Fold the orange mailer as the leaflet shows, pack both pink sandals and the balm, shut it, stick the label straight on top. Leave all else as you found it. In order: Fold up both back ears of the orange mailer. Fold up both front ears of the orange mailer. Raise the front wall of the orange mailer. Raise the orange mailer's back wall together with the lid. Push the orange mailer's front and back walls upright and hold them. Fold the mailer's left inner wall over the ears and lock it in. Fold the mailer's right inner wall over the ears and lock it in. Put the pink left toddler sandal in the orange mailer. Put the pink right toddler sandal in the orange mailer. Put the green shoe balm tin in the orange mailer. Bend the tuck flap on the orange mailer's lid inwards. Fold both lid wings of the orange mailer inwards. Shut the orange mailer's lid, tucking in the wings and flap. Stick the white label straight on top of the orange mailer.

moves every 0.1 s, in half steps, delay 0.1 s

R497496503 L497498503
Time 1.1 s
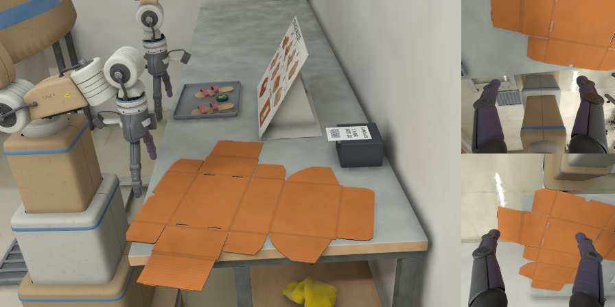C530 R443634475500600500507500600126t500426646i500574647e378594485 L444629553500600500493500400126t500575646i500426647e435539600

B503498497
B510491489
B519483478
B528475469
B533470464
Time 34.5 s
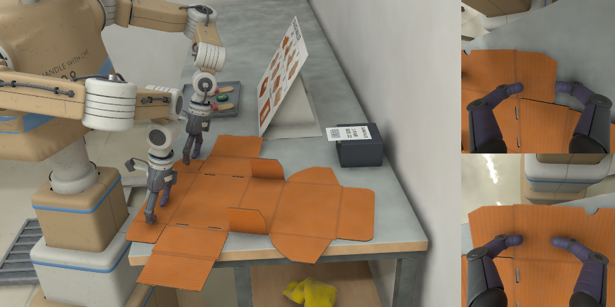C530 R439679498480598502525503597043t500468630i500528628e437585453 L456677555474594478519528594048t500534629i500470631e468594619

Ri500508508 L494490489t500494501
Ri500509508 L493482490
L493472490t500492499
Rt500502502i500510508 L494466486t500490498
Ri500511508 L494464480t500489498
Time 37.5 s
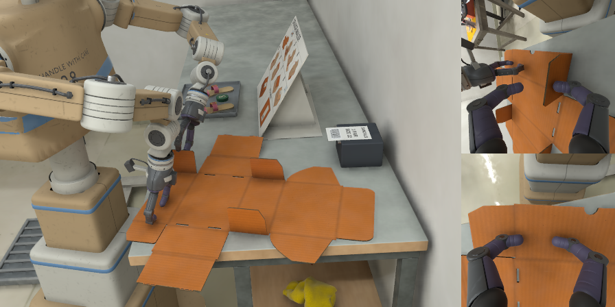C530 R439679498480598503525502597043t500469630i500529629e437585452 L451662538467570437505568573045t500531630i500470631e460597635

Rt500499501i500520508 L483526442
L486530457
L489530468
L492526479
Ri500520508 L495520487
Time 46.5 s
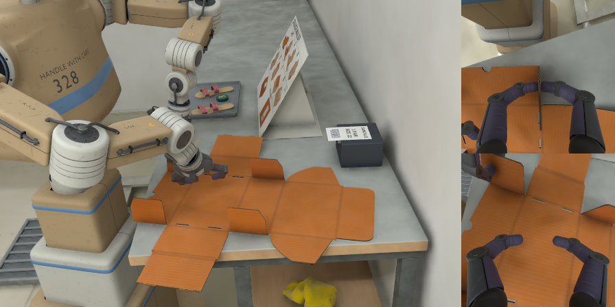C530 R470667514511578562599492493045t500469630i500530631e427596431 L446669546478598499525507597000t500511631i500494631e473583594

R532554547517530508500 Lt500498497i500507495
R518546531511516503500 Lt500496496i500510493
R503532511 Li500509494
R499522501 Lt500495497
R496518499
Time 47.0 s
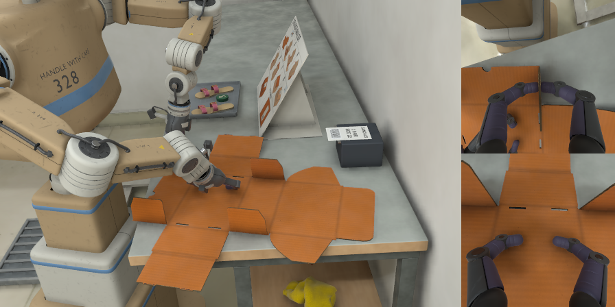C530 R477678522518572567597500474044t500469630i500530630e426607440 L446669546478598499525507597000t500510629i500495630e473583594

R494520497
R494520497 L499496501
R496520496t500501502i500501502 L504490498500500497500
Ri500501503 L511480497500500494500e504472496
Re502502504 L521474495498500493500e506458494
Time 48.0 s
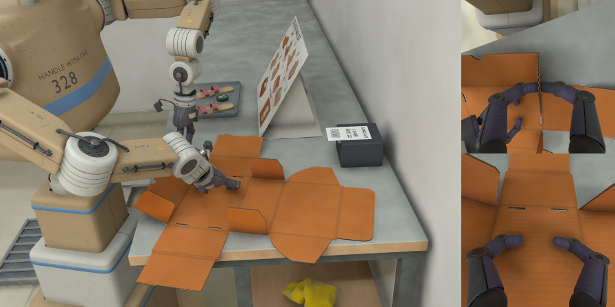C530 R477678522518572567596500474045t500468629i500530630e426607441 L455662543486599497526507596000t500510630i500495630e474572593

Rt500502503 L551494487498498490500
Ri500502504 L551500487498500490500
Rt500502503 L549508489495500490500
L545512490495500490500
Ri500503504 L538516492497500492500
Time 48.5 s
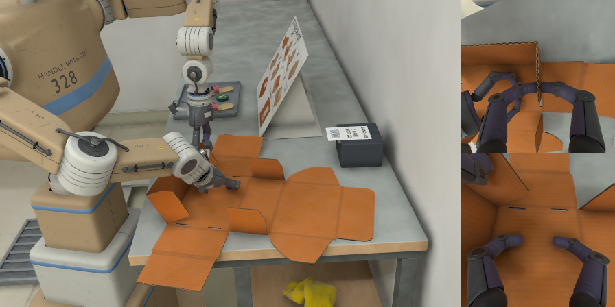C530 R477678522518571568597500474044t500469630i500530630e426607441 L468663540494600494526507596000t500510629i500495629e474570592

L531516494498500493500
L521512495500500494500
L513508498498500496500
L506504500
Rt500503503
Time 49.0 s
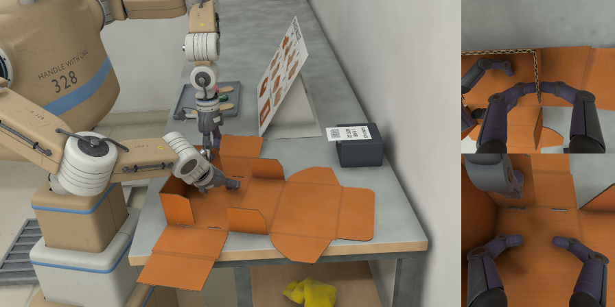C530 R477678522518571568597500474044t500469630i500530630e426607441 L474666538499600493526507596000t500510629i500495629e474572590

Ri500504504
hold
L499498501t500496498i500506497
Rt500502502 L494490503t500499499i500502499
L493484502t500501500i500499500
L521492492500500494500t500503500i500497500
L553504482498500487500t500505500i500495500
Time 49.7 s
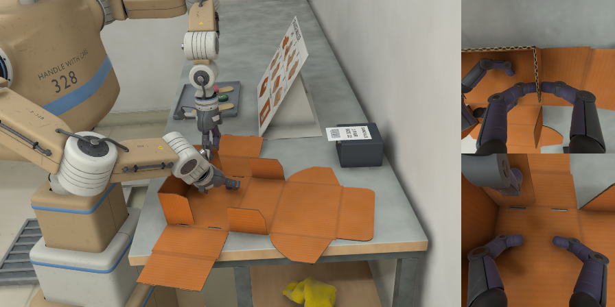C530 R477678522518571568597500474044t500469630i500530631e426607441 L473665538499600493526507596000t500511630i500495630e474571591

L570510475494500483500t500514500i500484500
L570512475494500480500t500510500
L569512477495500482500t500506501i500489501
L570512475495500482500t500501500
Ri500505503 L559508479495500485500
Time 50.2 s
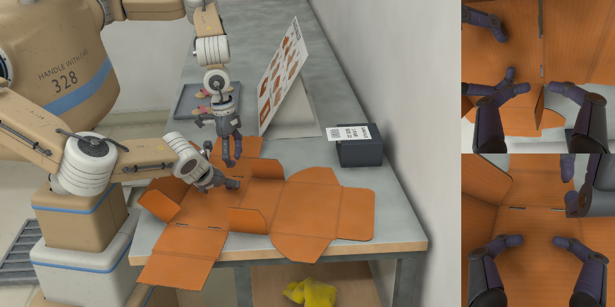C530 R477678522518571568597500474044t500469630i500530631e426607441 L491668532513599490527506596027t500523630i500480630e473573586

L543506486495500487500i500499500
Rt500502501 L522504494497500492500
L506500500
hold
Rt500502502
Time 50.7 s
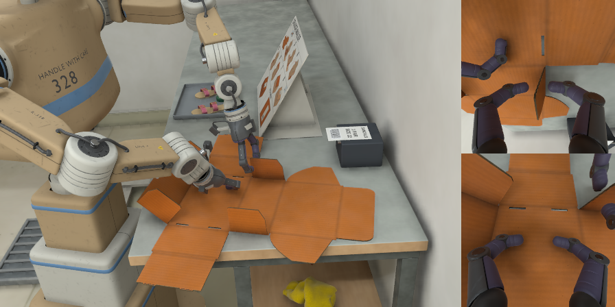C530 R477678522518571568597500474044t500469630i500530630e426607441 L501669528521597487528506596029t500523630i500478631e472576582

hold
Ri500505504
L500500503
L502500504
hold
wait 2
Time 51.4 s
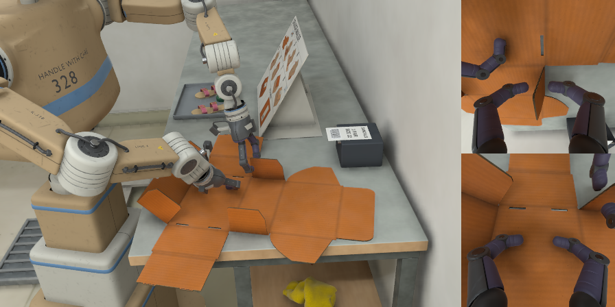C530 R477678522518571568596500474044t500469630i500530630e426607441 L501669529522597487528506596029t500523630i500478631e473576583

R497520497 L528498494t500495500i500505500
R497518497 L558498486
Ri500505504 L560498486t500495500i500505500
Ri500505505 L551496490i500505500
L530496498t500498500i500505500
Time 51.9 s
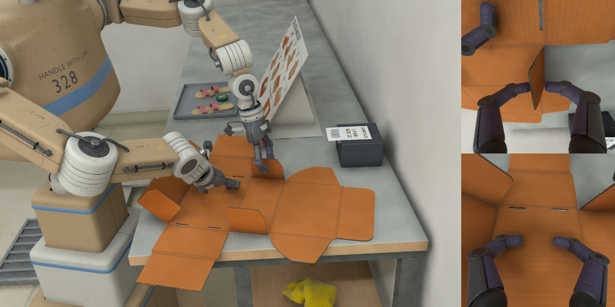C530 R477678522518572567597500474044t500469630i500530630e426607441 L512670526521597487528506596019t500518630i500483631e471577577

Lt500503500i500505500
L500498506i500505500
L499498507i500505500
Ri500506504 L500498508i500505500
Li500505500
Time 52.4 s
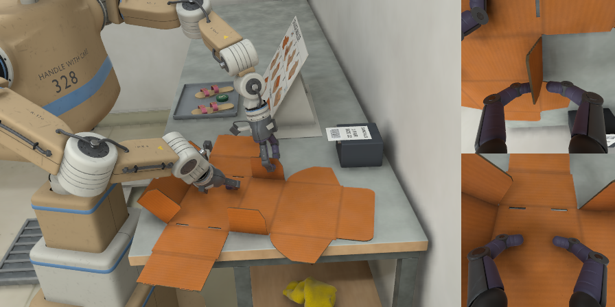C530 R477678522518571567596500474044t500469630i500530631e426607440 L514669526521597487528506596014t500521630i500490631e470578575

L500498506i500505500
L499496507t500496500i500502499
L493490507t500493499i500504497
Rt500501501 L483482506t500491497i500507495
L475476509500500503500t500493497i500508495
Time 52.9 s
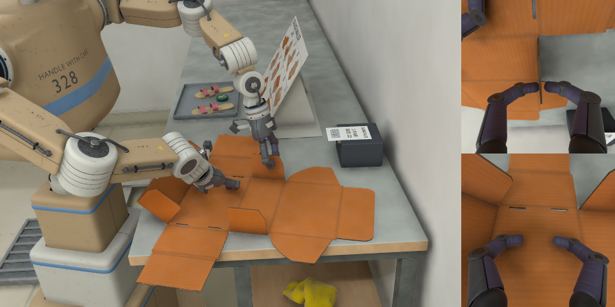C530 R477678522518571567596500474044t500469630i500530631e426607440 L514668527522597487528506596004t500516629i500495629e471577576

L468472511t500501501i500498502
Ri500507504 L462474511502500504500t500499501i500500501
L458478512t500497499i500504498e505478521
L457484514502500504500t500495498i500507496e505480518
L454490514
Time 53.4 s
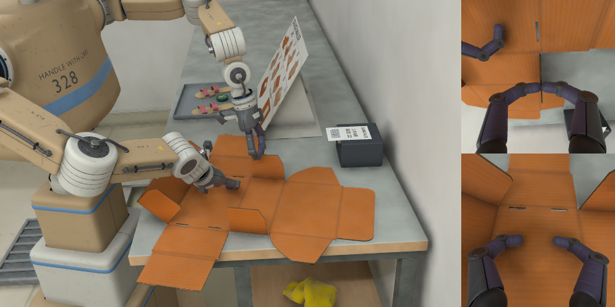C530 R477678522519571567596500474044t500469630i500530630e426607440 L505662530520597488528506596000t500513629i500498629e473572583

L451496514502500504500t500495498i500506497
L451500514500500506500i500507497
L454508514t500495498
L458514512500500503500i500506497
L466512509t500495498
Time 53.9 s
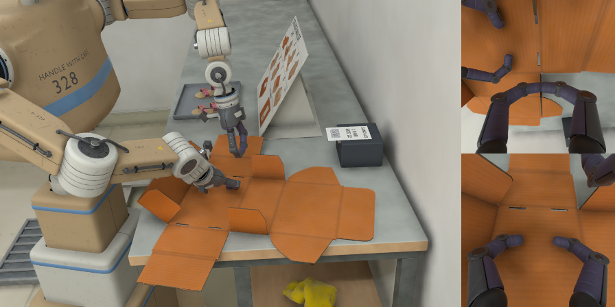C530 R477678522519571567596500474044t500469630i500531630e426607440 L492663533517598488527507596000t500511629i500499629e474570589

Lt500495498
Rt500500502i500507504 L497500503501500501500
hold
Lt500497499i500503499
R499498501500500500500 Lt500499500i500499500
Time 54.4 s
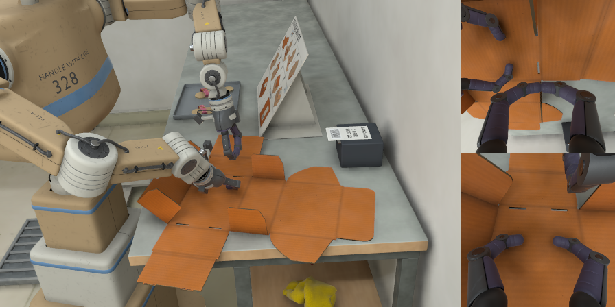C530 R477678522519571567596500474044t500469630i500531630e426607440 L490664534516598489527506596000t500511629i500499629e474572589

hold
Lt500499499
Rt500500499
Ri500504502
R494504500i500503501 L493500502
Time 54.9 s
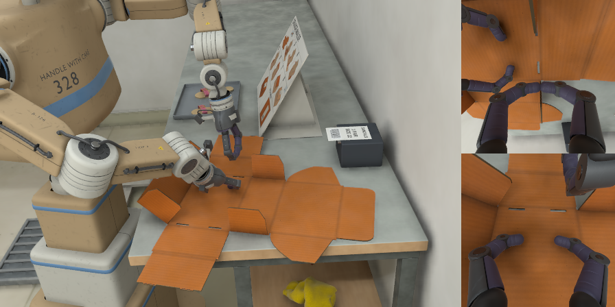C530 R477678522519571567596500473047t500470631i500533632e426607440 L490664534516598489527506596000t500511630i500497630e474572589

R493512499499498501500 L483506503
R491518497i500502500 L478510506499498501500i500502499
R490518496497498503500i500501501 L485506505
Rt500499500i500500501 Lt500498499
Ri500499501
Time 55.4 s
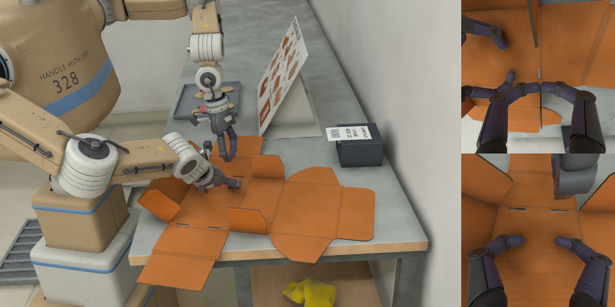C530 R477678523519571568597499474047t500470630i500534631e426608440 L486666535515598489526507596000t500511630i500497630e474573590

Ri500498502
Rt500499501i500498502 L497498500
Rt500499501i500497502
hold
Ri500496502 L497498500
Rt500499501i500495502
hold
Ri500495502
Rt500499501i500495502
Ri500494501 L497498500
L497502500
R486502489494498503500t500500501i500494501
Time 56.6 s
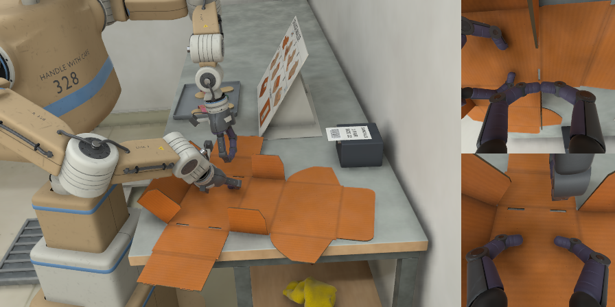C530 R477678523519571567596499474047t500468630i500532631e426607440 L486666535515598489526507596000t500511629i500497630e474573590

R482480478490498505500
R484446465489498506500t500500501i500495501
R485414455489498503500t500501500i500500499
R479408444490500502500i500503499e501438446
R474414437494498503500e491438439
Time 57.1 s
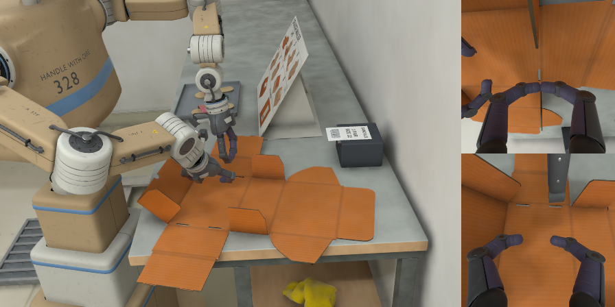C530 R474666514517577561597499474041t500469631i500527631e426601433 L486667535515598489526507596000t500511629i500497630e474573590

R470426427499498501500
R467436419503498500500
R466456408510498498500 L497498500
R466478399516498498500
R469500396520498494500
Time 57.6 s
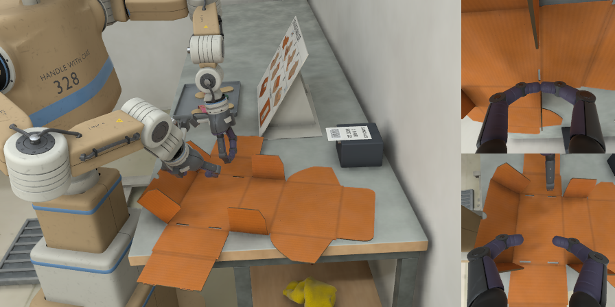C530 R467651493517575564597500474044t500469631i500530631e417590414 L486667535515598489526507596000t500511629i500497630e474574590

R475516402522498491500
R482548423527496489500
R493580455528496485500
R499588480524496484500e491552516
R501572493518498487500e503542523
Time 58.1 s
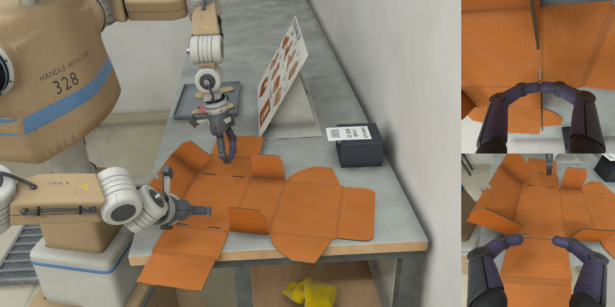C530 R462663473522557579597496476044t500469631i500530631e398597403 L486667535515598489526507596000t500511629i500497630e474574590

R500544497511498491500
R497516500
hold
hold
hold
hold
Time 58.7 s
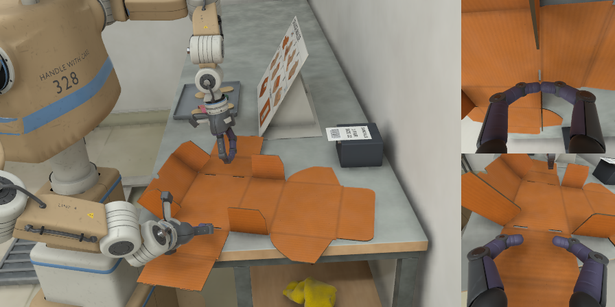C530 R463671472523550583597492477044t500469631i500530631e398603406 L486667535515598489526507596000t500511629i500497630e474574590

R499496504
R500496506 L499498504
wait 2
L500496503
hold
Rt500499500i500502500
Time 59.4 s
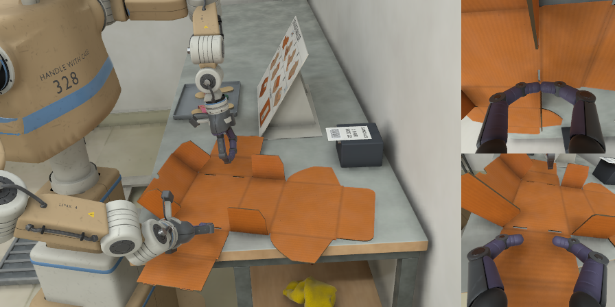C530 R463670473523550583597492477044t500469631i500530631e398603406 L486667535515598489526507596000t500511629i500497630e474573591

Rt500487506i500513507
Rt500463508i500539510
Rt500443501i500555504
Rt500446491i500556492
Ri500535489
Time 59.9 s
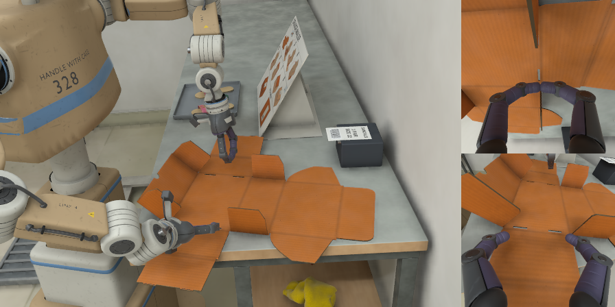C530 R463670473523550583597492477113t500434639i500564642e398603406 L486667535515598489526507596000t500511629i500497630e474573591

Rt500484491i500519490
hold
hold
R499502510504502498500i500501499
R499506518507502496500
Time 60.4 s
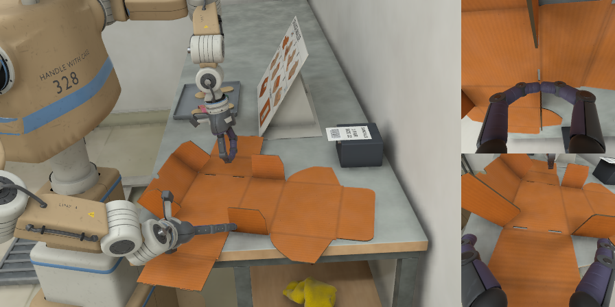C530 R463670473523550583597492477126t500398627i500602629e398603406 L486667535515598489526507596000t500511629i500497630e474573591

R501510525510502493500
R501514531510502493500
R501512534510502493500
R502508535508502494500
R502504535
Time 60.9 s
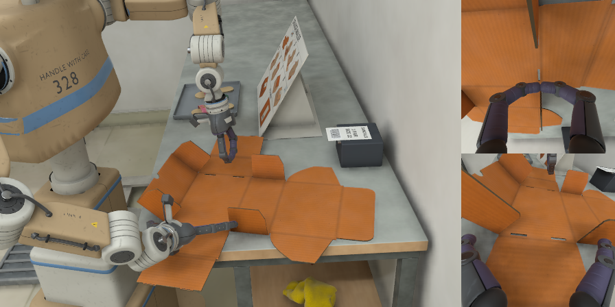C530 R464674479527542587596489475126t500398626i500602629e398609409 L486667535515598489526507596000t500511629i500497630e474573591

R502500535501502499500
R499500533
R501498525
R500498514
hold
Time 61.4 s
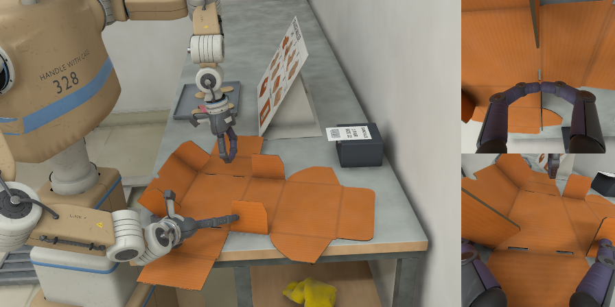C530 R465675487529539587596488474126t500398626i500603628e398613412 L486667535515598489526507596000t500511629i500497630e474573591

hold
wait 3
R496498502
hold
hold
Ri500499501
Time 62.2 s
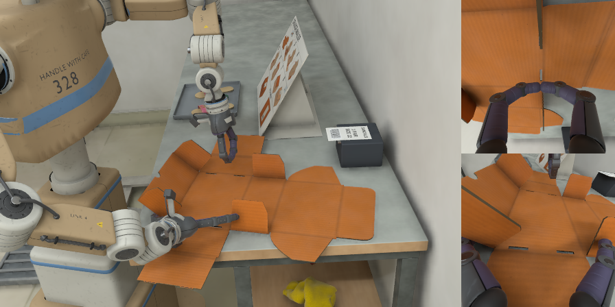C530 R464675488529540587596488474126t500398626i500603628e398613412 L486667535515598489526507596000t500511629i500497630e474573591

hold
R499496501t500512510i500486509
hold
R500494500500498503500t500508506i500487508
R501492499500498506500t500501500
R504490498500500506500t500505503i500498501
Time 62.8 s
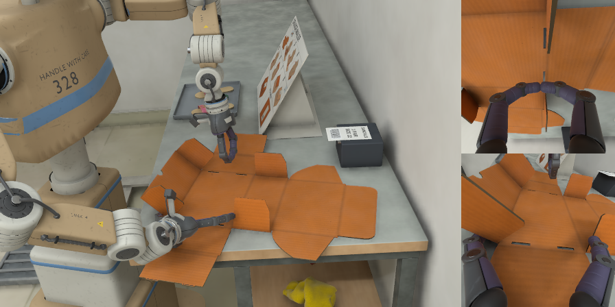C530 R465675487528540587596490474126t500408635i500590637e399613412 L486667535515598489526507596000t500511629i500497630e474573591

R503490497497500506500t500510506i500493504
R503490497496500507500t500513507i500487506
R503490497496500507500i500488506
R503490497497500506500t500512506i500485506
R504492498499500504500i500489504
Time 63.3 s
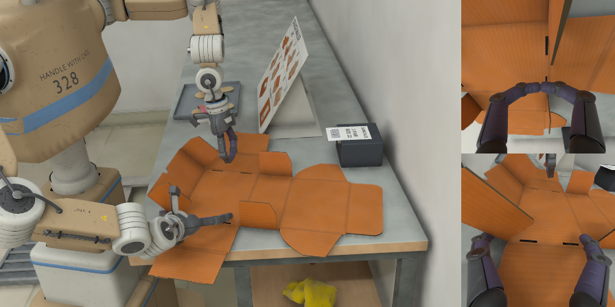C530 R466673486525543587597495474126t500420641i500578643e400610412 L486667535515598489526507596000t500511629i500497630e474573591

Rt500493498i500508497
Rt500488495
Rt500487494
R499496501499500501500t500493496i500505498
R500496500494500503500
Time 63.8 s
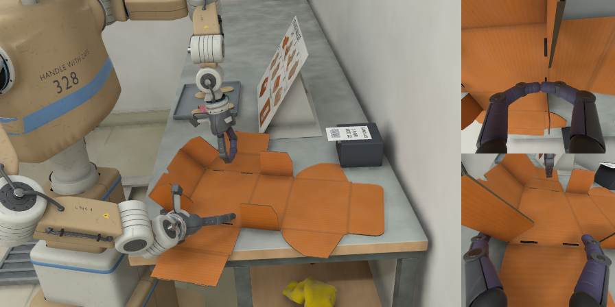C530 R466673485525544586597496474126t500412639i500583641e401610412 L486667535515598489526507596000t500511629i500497630e474573591

R500496500493500504500
R500498500t500501501
Rt500503501
Rt500504502
Rt500504502
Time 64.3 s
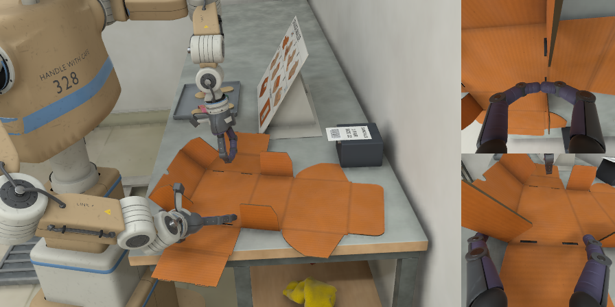C530 R467673485524547585597497475126t500411638i500584641e402609412 L486667535515598489526507596000t500511629i500497630e474573591

Rt500504502
Rt500504502
Rt500504502 Lt500500499i500500499
Rt500504502 L499494501t500507501i500490502
L496484504t500516502i500478502
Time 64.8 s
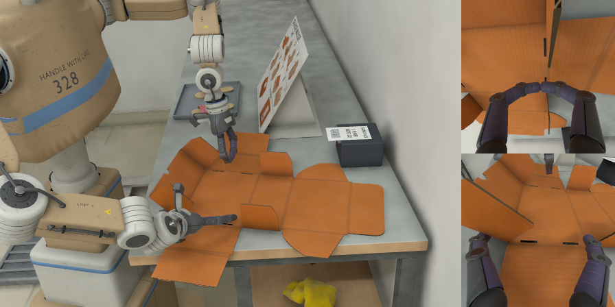C530 R466673485523547585597497475126t500414639i500584641e402609412 L486667535515598489526507596000t500511629i500497629e474573591

Rt500503502 L490464505t500519502i500474501
L483444506
L479426508
L479430522496490507500
L486462547489472523500
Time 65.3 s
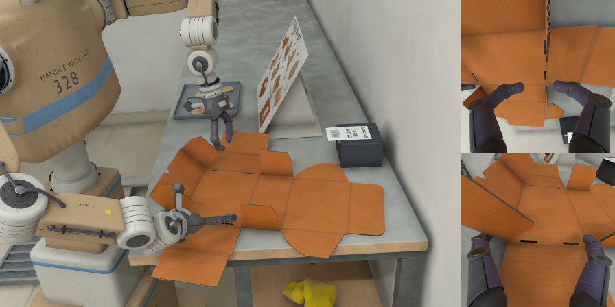C530 R466673485523547585597497475126t500416640i500584641e402609412 L483654536515598488526508596044t500531631i500470631e474567593

L492488570484458534500t500500499
Rt500501500 L494498579481452540500
Rt500501500 L495500578480452539500e482522612
Rt500500501 L495502578480450539500
Rt500500501 L496508576483450539500
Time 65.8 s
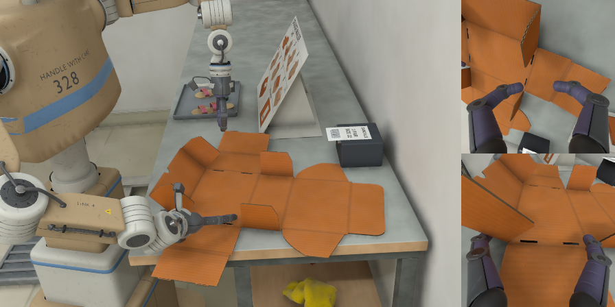C530 R467673485524547585597497475126t500416640i500584641e402609412 L481651554492596474481524595045t500531630i500469631e472568618

L501514575483452539500
Rt500501500 L506522572481454537500
L510532573480452539500
L513538570480450539500
L513542568481452537500
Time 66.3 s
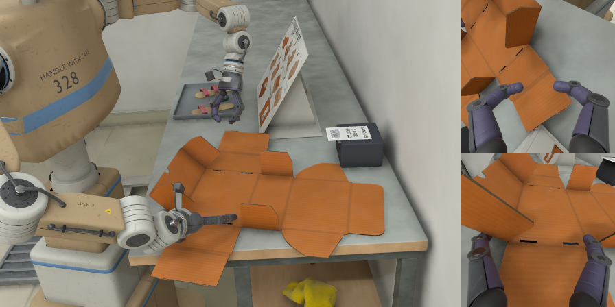C530 R467673485524547585597497475126t500416640i500584641e402609412 L482657573476583450433523571045t500531630i500469631e461577641

Rt500500499 L513542568483452536500
L515542569483452536500
L510538562482456533500
L507530551487464526500
Rt500500501 L504520534492476517500
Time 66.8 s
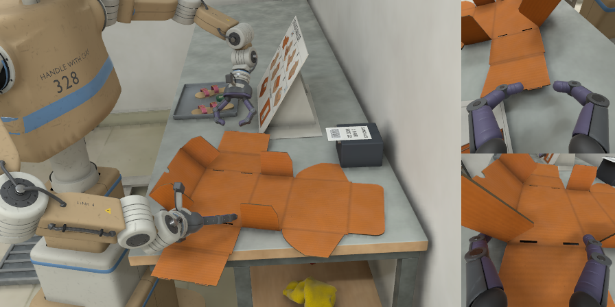C530 R467673485524547585597497475126t500416639i500584641e402609412 L486668590477565427406504533045t500531630i500469631e455587647

L500508514496488507500
hold
L497496497500500500500
hold
hold
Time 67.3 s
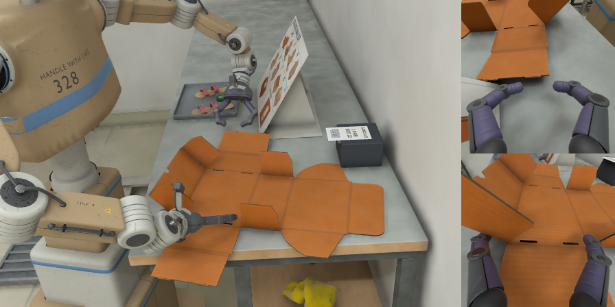C530 R467673485524547585597497475126t500415640i500584641e402609412 L487670593480561424403500526045t500531630i500469631e453590647

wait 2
L497496494
R497496497
L497496494
L497496497
hold
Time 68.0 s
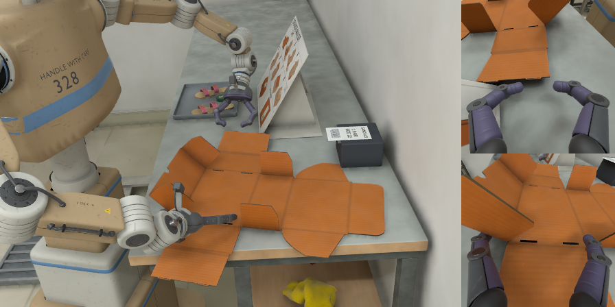C530 R467672485524547585597497475126t500415640i500584641e402609412 L487670592480561424403500526045t500531630i500469631e453591647

Rt500501501i500499501 Lt500501500i500501500
R490500499t500501500i500488506 L498490490503506494500t500497500i500505500
R477502498 L499482477507514487500
R470500482i500488505 L499470460511524480500i500505500
R468494461t500499500i500491502 L500462445515534473500t500497499i500503499e525462482
R477476445499500501500i500487501 L501456438516538468500t500490496i500513494
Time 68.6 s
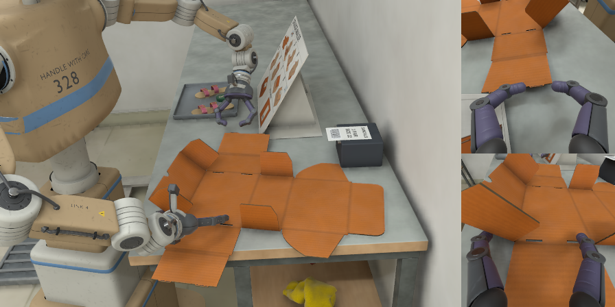C530 R463673484524547585597497474126t500416640i500573646e399609410 L487667588478566429407507535038t500529630i500474631e455588647

R494450439494500503500i500488500 L501456438518538467500t500497498i500506498
R519426460486498506500i500489500 L501456438518540467500t500492497i500514495
R541412492478496509500i500489499 L500456436518540467500t500502502i500494503
R554412524472496509500i500489500 L503462439518538467500
R556416545471496508500i500489500 L505468436518540467500i500491504
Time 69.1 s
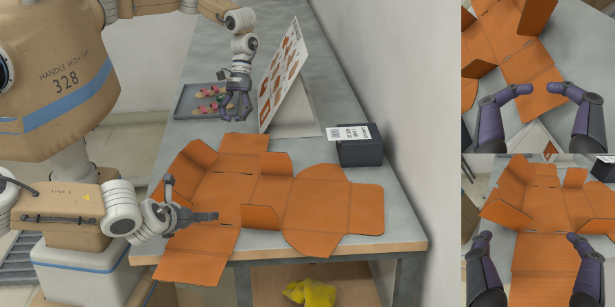C530 R465660473521556580597499475124t500415640i500556647e399598404 L488657572478583449430524568019t500520628i500485627e462578640

R546442565473498508500i500488500 L510478437518540467500
R535470588476500508500i500488500e585466561 L514486436518538467500
R527492603479500505500i500488500 L515494435518538467500
R521504603482500505500i500488500 L518502434516538468500e527476407
R515524597487500502500i500488500 L522506433516538468500
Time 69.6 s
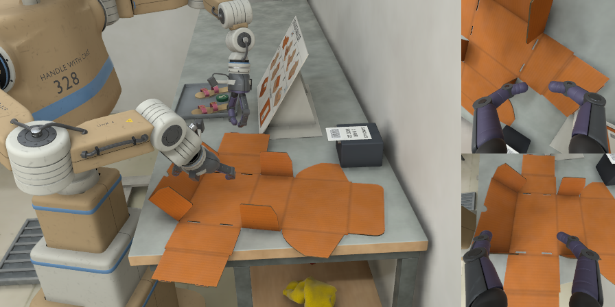C530 R477648492515574565597500477106t500415640i500539647e420588417 L492653555491595469468526591031t500524630i500477631e471571621

R514550587493500499500i500488500 L524508434518540467500
R510570573500500500500i500488500 L522510433516538466500
R507578568504500498500t500507503i500498500 L522510433517538464500
R507572556510502495500t500527508i500487496 L520508441516534468500
R505560541513502495500t500520505i500495500 L514504456512526476500
